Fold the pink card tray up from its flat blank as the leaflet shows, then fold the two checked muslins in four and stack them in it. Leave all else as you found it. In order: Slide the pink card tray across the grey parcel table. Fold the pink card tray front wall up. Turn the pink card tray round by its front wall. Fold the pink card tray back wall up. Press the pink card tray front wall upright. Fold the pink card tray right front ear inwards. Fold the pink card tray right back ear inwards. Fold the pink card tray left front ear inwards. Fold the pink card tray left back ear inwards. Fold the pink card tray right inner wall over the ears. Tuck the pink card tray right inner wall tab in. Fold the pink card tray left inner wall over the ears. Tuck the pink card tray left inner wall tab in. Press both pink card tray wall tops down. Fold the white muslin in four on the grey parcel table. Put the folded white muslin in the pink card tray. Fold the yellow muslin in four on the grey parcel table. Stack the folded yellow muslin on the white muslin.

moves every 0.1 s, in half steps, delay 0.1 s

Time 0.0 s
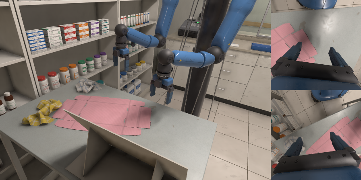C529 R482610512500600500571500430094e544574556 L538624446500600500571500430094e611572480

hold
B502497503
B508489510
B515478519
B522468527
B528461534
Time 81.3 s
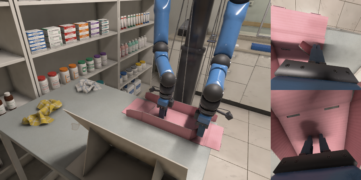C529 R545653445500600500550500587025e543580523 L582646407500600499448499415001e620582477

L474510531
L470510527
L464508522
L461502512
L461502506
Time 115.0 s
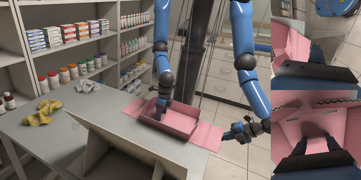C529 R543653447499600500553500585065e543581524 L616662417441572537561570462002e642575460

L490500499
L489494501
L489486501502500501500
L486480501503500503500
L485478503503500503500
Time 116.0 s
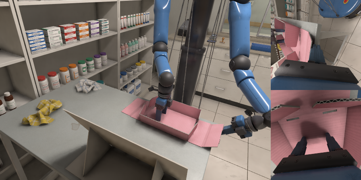C529 R543653446500600500553500585065e543581524 L613651418439569539558573463002e641580468

L474480507502500501500
L473480504
L473482501
L470482501500500500500
L467482502498500499500
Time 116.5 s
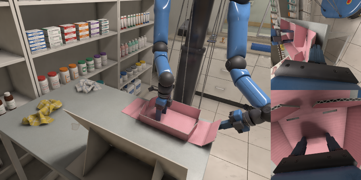C529 R543653446500600500554500584065e543581524 L607644420439569539559572463002e638582473

L472482500498500496500
L474484500496500492500
R500522500 L476486498492500488500
L477486496490498484500
L475486495490498484500
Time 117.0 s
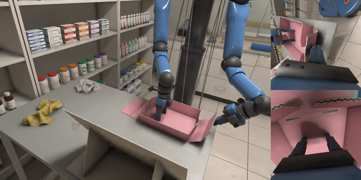C529 R543653446500600500554500584065e543581524 L603639420447577534565563459002e635584479

L480490496490500487500
L485494496493500489500
L491498495
hold
hold
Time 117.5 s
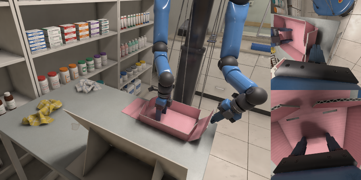C529 R543653446500600500554500584065e543581524 L600637420453583530570556456002e634585482

L492500494498500496500
L488496493494500492500
L484492494490500487500
L482490493488500483500
L481490492488500480500
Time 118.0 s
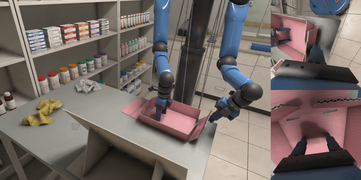C529 R543653446500600500554500584065e543581524 L597635420462589524575545452002e632586484

L479490491488500480500
L478490492488500483500
L478492495488500483500
L478494495488500483500
L475494495488500483500
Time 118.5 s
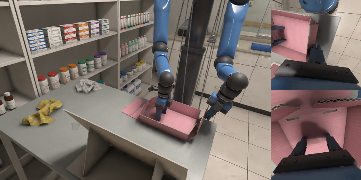C529 R543653446500600500554500584065e543581524 L592632419479597514581525448002e629586486

L475496495490500484500
L477496496490500484500
L477498496490500484500
L477500496492500485500
L476500498492500488500
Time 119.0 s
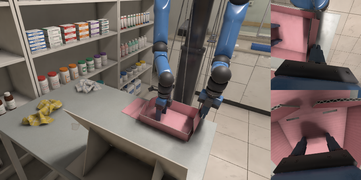C529 R543653446500600500554500584065e543581524 L586630420495600504584507446002e625586487

L476500498492500488500
L477502502
L479504506
L483506504
L487504503
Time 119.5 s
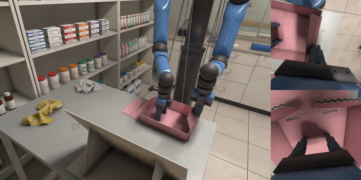C529 R543653446500600500554500584065e543581524 L581630422500600500584500446002e623586487

hold
hold
hold
L494502498
L492502501
L487500503
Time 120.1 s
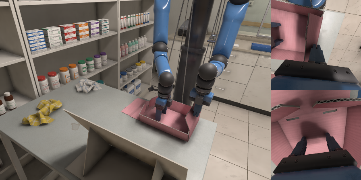C529 R543653446500600500554500584065e543581524 L580630422500600500584500446002e623586487

L485500506
L485504506
L486508504
L486510504
L486512504
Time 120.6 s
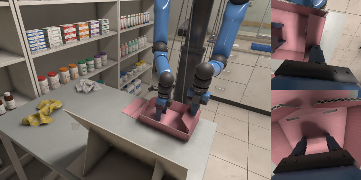C529 R543653446500600500554500584065e543581524 L577631424500600500584500446002e622586488

L486514504
L487514503
L490514502
L492512501
hold
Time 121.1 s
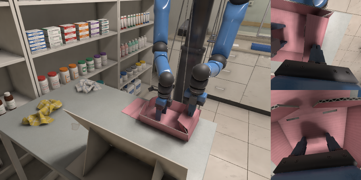C529 R543653446500600500554500584065e543581524 L575633425500600500584500446002e622586488

hold
hold
L498504496500500500506
L502504494500500500511
L504506493
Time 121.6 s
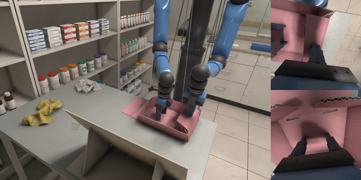C529 R543653446500600500554500584065e543581524 L575633426501600499584499446002e622586489

L508506491502502501517
L509506489
L509506489501500498507
L509508489
L509508489500500500507
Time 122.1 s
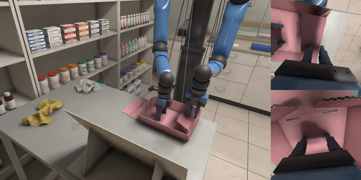C529 R543653446500600500554500584065e543581524 L577633424500600500584500445027e622586488

L512508489
L512506489500498500507
L512508489501498498500
L509508489501500498503
L509510489
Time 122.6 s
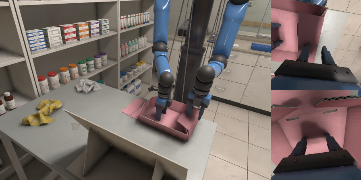C529 R543653446500600500554500584065e543581524 L580633422500600500584500446044e623586488

L508510491
hold
hold
hold
R500514500
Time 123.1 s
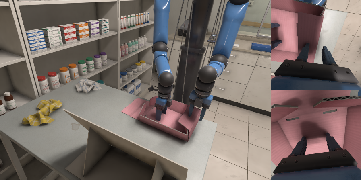C529 R543653446500600500554500584065e543581524 L580633422499600500584501445044e623586488

R498504499500500500504
R498486499
R496468499500500500508 L504506495
R493458502
R489454504500500500510
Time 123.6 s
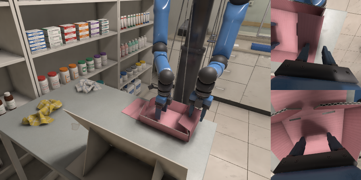C529 R542647446500600500554500584073e543582526 L580634421500600501584501445044e623586487

R484450507
R479450513500500500508
R473452517
R469456518
R461472525
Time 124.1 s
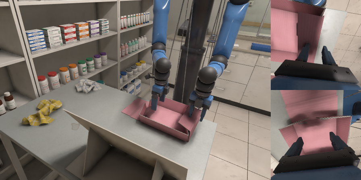C529 R534633451500600500553500584091e541583530 L580634421500600500584500446044e623586488

R454490530
R460498526
R472498518
R485500508
R496500502
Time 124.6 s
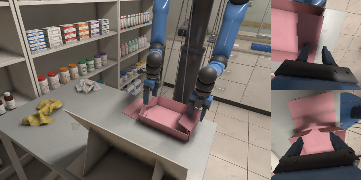C529 R526632456500600500554500584091e538585534 L580634421500600500584500446044e623586488

hold
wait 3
R503500500
hold
R502498501
hold
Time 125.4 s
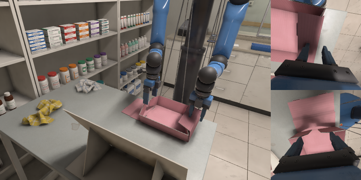C529 R527632456500600500554500584091e539585534 L580634421500600500584500446044e623586488

R500500500
hold
R498502499
R496504499
R493508499
R492510501
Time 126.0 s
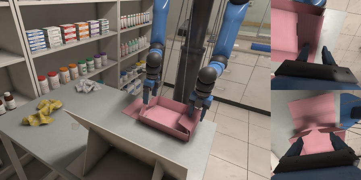C529 R526632456500600500554500584091e538585534 L580634421500600500584500446044e623586488

R492512501500500500495 L504506498
R496512502
R502510501500502500484
R503510500
R501510498500500500482
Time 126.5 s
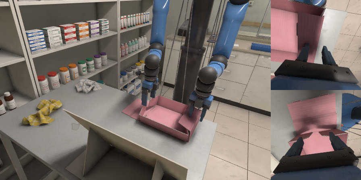C529 R525635457500600500554500584075e538585535 L580634421500600500584501446044e623586487

R501512498 L504506498
R501512498500500500491 L503506497500500497497
R501516498 L503506497
R503514497 L503504497500500500500
R503514497
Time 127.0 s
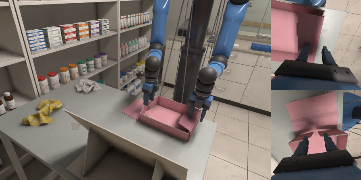C529 R525637456500600499554501584052e538585535 L581634421500600500584500445044e623586487

R501516498
hold
hold
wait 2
L503508497
L501510498
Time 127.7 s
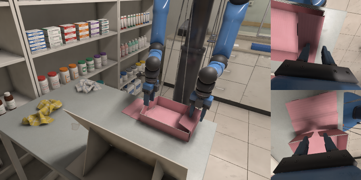C529 R525637456499600499554501584051e538585535 L581634421499600500584501445041e623586487

R501516498 L501514498
L501516498
R501516498 L500518500
L500520500500498497496
L501522498
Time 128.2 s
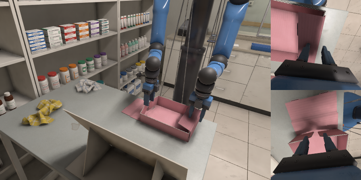C529 R525638456499600499554501584050e538585535 L580635421499600500584501446041e623586488

L498524499500500497495
L500526500
L501528498
L501530498
L500532500500500497497
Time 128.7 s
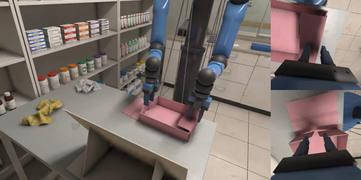C529 R525637456499600499554501584050e538585535 L579637422499600500584501446036e623586488

L500536500
L500524497500500497500
L501516498
L501514498
L503512500
